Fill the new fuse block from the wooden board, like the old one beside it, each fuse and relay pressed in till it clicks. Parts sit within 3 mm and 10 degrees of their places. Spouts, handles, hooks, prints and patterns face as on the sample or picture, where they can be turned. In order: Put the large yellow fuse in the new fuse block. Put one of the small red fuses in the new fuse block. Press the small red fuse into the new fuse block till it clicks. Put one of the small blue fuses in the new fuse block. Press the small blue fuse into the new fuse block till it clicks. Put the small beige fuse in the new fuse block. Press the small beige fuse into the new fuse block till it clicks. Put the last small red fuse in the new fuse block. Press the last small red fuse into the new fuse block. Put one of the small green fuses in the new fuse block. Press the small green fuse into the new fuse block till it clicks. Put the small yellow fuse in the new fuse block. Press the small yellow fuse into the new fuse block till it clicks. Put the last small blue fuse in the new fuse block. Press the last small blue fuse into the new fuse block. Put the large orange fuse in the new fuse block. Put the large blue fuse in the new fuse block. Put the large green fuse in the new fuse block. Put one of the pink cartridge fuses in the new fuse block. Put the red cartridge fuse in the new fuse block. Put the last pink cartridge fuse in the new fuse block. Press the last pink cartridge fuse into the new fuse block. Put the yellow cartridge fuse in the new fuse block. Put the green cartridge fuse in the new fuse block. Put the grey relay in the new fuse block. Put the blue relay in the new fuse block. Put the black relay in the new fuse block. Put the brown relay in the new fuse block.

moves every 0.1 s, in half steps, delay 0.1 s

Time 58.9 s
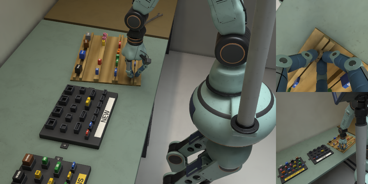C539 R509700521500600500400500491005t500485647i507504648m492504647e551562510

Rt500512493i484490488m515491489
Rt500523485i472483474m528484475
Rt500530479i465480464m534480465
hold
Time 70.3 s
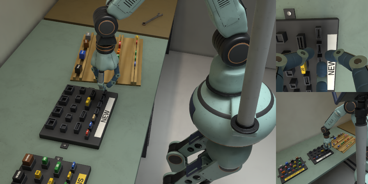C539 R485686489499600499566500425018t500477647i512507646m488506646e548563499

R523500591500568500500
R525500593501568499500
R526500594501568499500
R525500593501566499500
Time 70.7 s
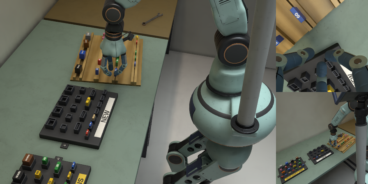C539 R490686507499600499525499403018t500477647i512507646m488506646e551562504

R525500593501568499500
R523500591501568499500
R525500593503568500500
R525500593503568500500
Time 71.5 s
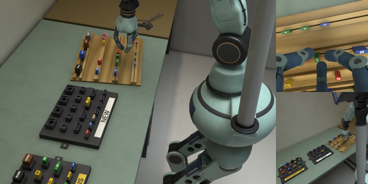C539 R500686548499600500429499430018t500477647i512507646m488506646e554562516

R525500593501568501500
R525502593503568500500
R523504591501564499500
R523514589501554499500
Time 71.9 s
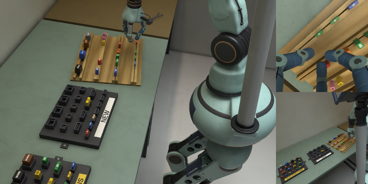C539 R506686569499600500403499475018t500477647i512507646m488506646e554564525

R522524579501540499500
R515534556500524500500
R506536528501510501500
R503526511503502500500
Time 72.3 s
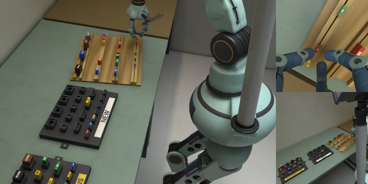C539 R510693584499600500400499502018t500477647i512507646m488506646e551570536

R501514501
hold
hold
hold
R499506499
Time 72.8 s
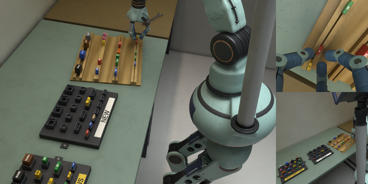C539 R510695584499600501400499501018t500477647i512507646m488506646e550571537

R499514499500498500500
R500522500
R500524500
R500518500
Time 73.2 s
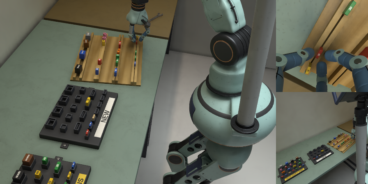C539 R510698584500600501400500501018t500477647i512507646m488506646e549572538

R500510500
hold
R500502500
hold
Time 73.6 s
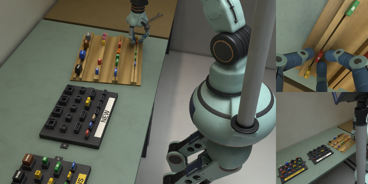C539 R510701584499600501400499500018t500477647i512507646m488506646e548573539

hold
Rt500505500i496498500m504498500
hold
Rt500505500i496498500m504498500
Rt500505500i496497500m504498500
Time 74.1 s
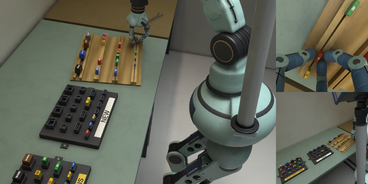C539 R510701584499600501400499500011t500481647i509506646m491505646e548573539

Rt500505500i496498500m504498500
Rt500505500i496497500m504498500
Rt500506497i493496495m507496495
Rt500517490i479488484m521488483
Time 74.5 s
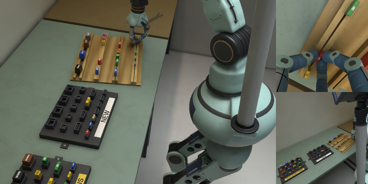C539 R510701584499600501400499500005t500485647i507504647m493504648e548573539

Rt500527481i469482469m532482469
Rt500529480i467481466m534481466
Ri467481467
hold
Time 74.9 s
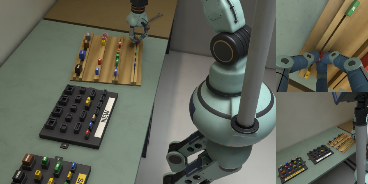C539 R510701584499600501400499500000t500488645i505503645m495503645e548573539

hold
R500498500
R500496500
R500494500
R499488499
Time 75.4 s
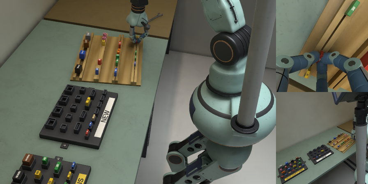C539 R510700584499600501400499500000t500488645i505503645m495503645e548573539

R497468489500494500500
R494450475500486500500
R486452445501468499500
R480468420503448497500
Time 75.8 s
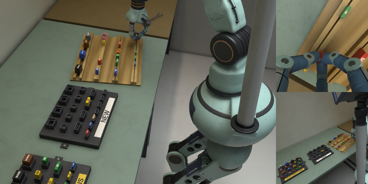C539 R509692580499600501400499492000t500488645i505503645m495503645e551568532

R475484407503434497500
R475494404503430497500
R478498407501430496500
R478500407501428496500
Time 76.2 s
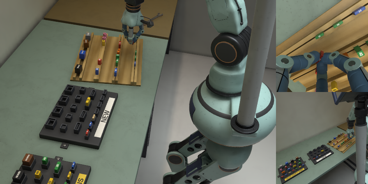C539 R504689560501600504416503445000t500488645i505503645m495503645e553563521

R475500407501428496500
R475500407500428494500
R477500409500430494500
R477502406501428493500
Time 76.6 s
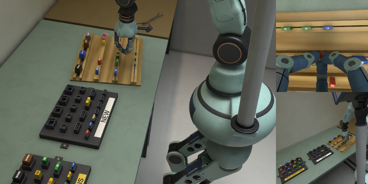C539 R500689542502600506452506413000t500488645i505503645m495503645e553562515

R477500406501428493500
R477500409498430493500
R475500407500428492500
R475502407500428492500
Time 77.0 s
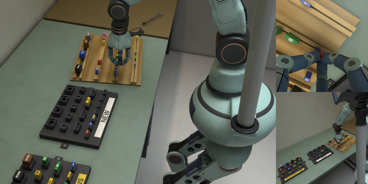C539 R494689518504599509512509401000t500488645i505503645m495503645e550563506

R475500407500428492500
R477500409498430490500
R475500407498430490500
R475500407498430490500
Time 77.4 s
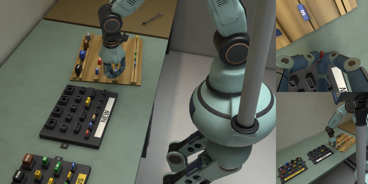C539 R489689500505599512557507418000t500488645i505503645m495503645e547564500

R477500406497428489500
R477502406497432489500
R477504409498442490500
R478506413498452493500
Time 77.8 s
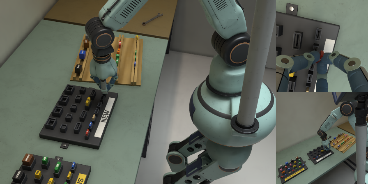C539 R484689477506599515594500465000t500488645i505503645m495503645e540570489

R482512433498472496500
R486518454499488499500
R492516476
R498510493
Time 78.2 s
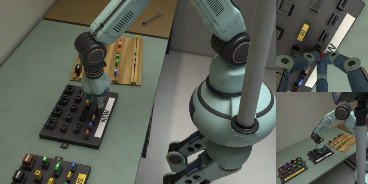C539 R480692463506598516599497483000t500488645i505503645m495503645e536574483

hold
R501502501
hold
hold
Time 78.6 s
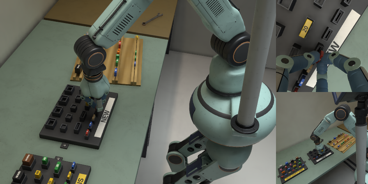C539 R480693463506599516599497483000t500488645i505503645m495503645e535574483

R499508501500498500500
R499516501500496503500
R500516500
R500510497
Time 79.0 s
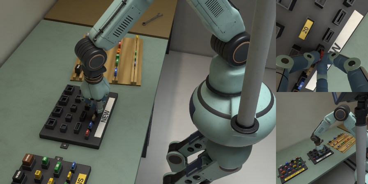C539 R480695463504599516599498485000t500488645i505503645m495503645e535575482

R500504494
R498502493497500500500
R500504500486500500500
R502506507475500503500t500527482
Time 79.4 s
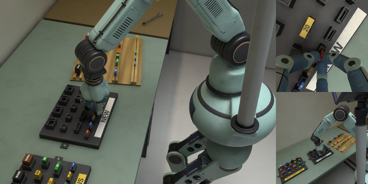C539 R480696462504599514599498485000t500488645i505503645m495503645e534575482

R503510508476500505500
R502512507483500503500
R502512504
R501510501497500500500
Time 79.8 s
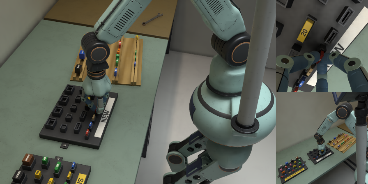C539 R480697463501600499599499485000t500488645i505503645m495503645e536573487

hold
hold
R500516500
R500520500
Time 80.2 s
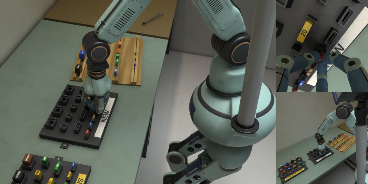C539 R480697463501600498599499485000t500488645i505503645m495503645e536573487

R500514500
R500506500t500527482m533481468
R500502500
R500498500
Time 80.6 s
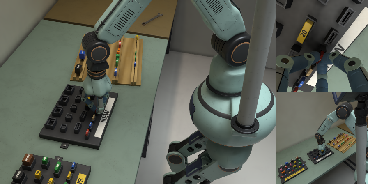C539 R480697463501600498599499485000t500488645i505503645m495503645e536573487

hold
Rm533481467
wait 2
Rt500494499i500499499m501499498
Rt500488499i507504502m493504502
Rt500490496
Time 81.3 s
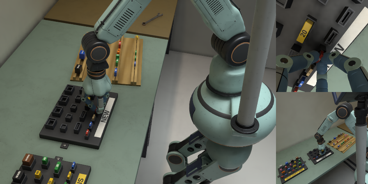C539 R480697463502600499599498485005t500483644i506504645m493503645e536572487

Rt500489498
Rt500498501i504502501
Rt500501503m499501500
Rt500503504i501500500
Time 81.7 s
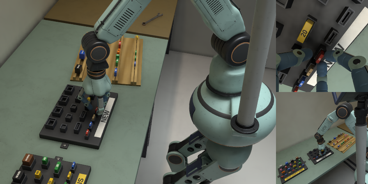C539 R480697463502600499599498485019t500475643i512507647m488507647e536572487

hold
hold
hold
hold
R500484500501502501500t500512500i497498500m503498500
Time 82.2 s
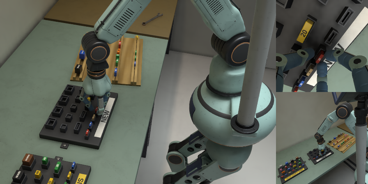C539 R480697463502600499599498485018t500477647i512507647m488507647e536572487

R500470500502504504500t500508497i490495495m509494495
R496474502t500504500i497499500m502499500
R490488502t500502499i498499499m502499499
R487498502t500513495i487492491m514493491
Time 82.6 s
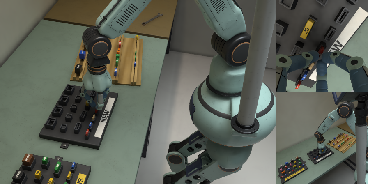C539 R480692464499600499599500483006t500485646i508504645m492504645e539570488

R492504503t500503501i501501501m499501501
R497512503t500500501i502501501m498501501
R500518500t500498501i499500500m501500500
R501518499t500499500i500501500m499501500
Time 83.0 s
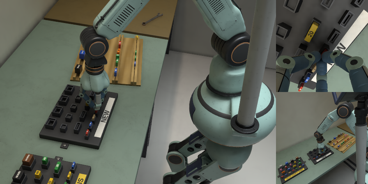C539 R478694464500600499599500483003t500489646i508504646m492504646e538571488

R501516499t500508496i490495495m510495495
R500514500t500516492i482491488m518491488
Rt500518490i479489485m521489485
R500504500t500511494i486493491m514493491
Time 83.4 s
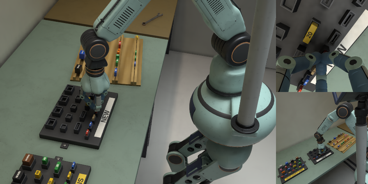C539 R478695464500600499599500483000t500492645i505502643m495502643e537572488

R500496500t500503498i495498497m505498497
R500490500t500498500i501501501m499501501
R500488500
R500492500
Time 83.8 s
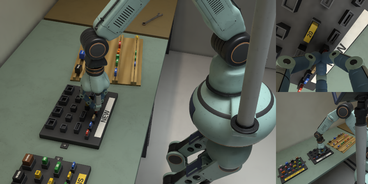C539 R478694464500600499599500483001t500489645i507503645m493503645e538571488

Rt500503499i496498498m504498498
Rt500510495i488494492m512493492
Rt500517491i480489485m520489485
Rt500499499i498500499m502500499
Rt500485502i507505503m493505503
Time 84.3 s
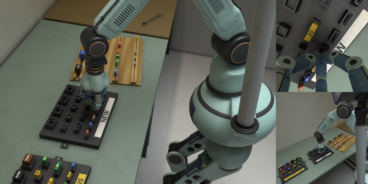C539 R478693464500600499599500483000t500492644i506502644m494502644e538571488

hold
Rt500489502i505504502m495504502
hold
hold
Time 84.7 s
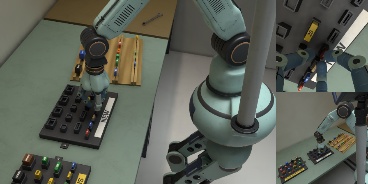C539 R478693464500600499599500483016t500478646i511506646m489506646e538571488

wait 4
R500494500
R500486503
R506474514501504501500
R512466531500514500500
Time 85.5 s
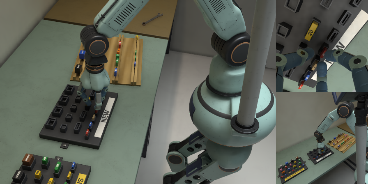C539 R479690465499600500598501482018t500477647i512506646m488506647e540569489

R520472555500538500500
R526486572500560500500
R529496577501572499500
R527498576501578499500
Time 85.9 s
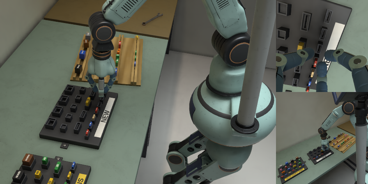C539 R484686480499600499584500445018t500477647i512507646m488506647e546565496

R527500573500578500500
R527500573500578500500
R527500573501576499500
R526500574501578499500
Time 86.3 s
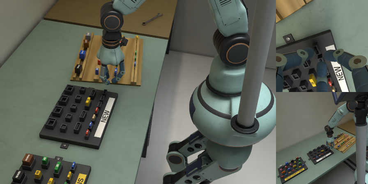C539 R489686496499600499538500408018t500477647i512507646m488506647e551562501

R526500574501578499500
R526500572501578499500
R528500572501578499500
R527500573500578500500
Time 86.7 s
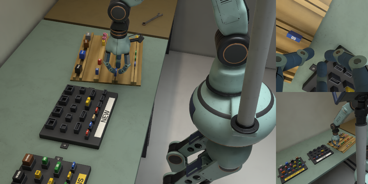C539 R494686510499600500486499401018t500477647i512507646m488506647e554561505

R526500572500576500500
R524500573501576499500
R527500573501578499500
R527500573501578499500
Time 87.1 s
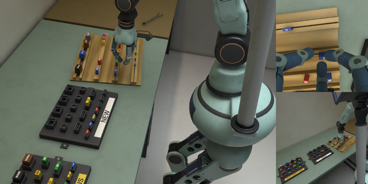C539 R500686527499600499433499426018t500477647i512507646m488506647e557560509

R526502572501576499500
R527504573500576500500
R527512573501572501500
R524522567501560499500
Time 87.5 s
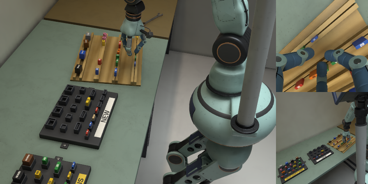C539 R506687543499600499403499475018t500477647i512507646m488506647e558560514

R517534549501540499500
R509538528501518499500
R504526510501506499500
R500514503
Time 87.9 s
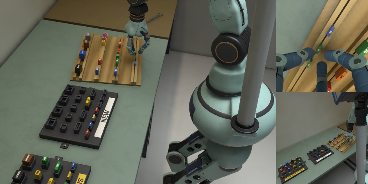C539 R509694552500600500400500501018t500477647i512507646m488506647e554563520

hold
hold
hold
R501506499501498501500
R500514500
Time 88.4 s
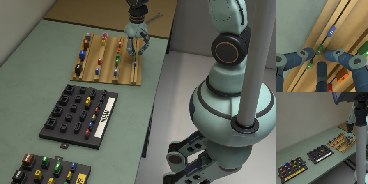C539 R509695552499600501400499501018t500477647i512507646m488507647e553564521

R500520500500498500500
R500524500
R500518500
R500510500
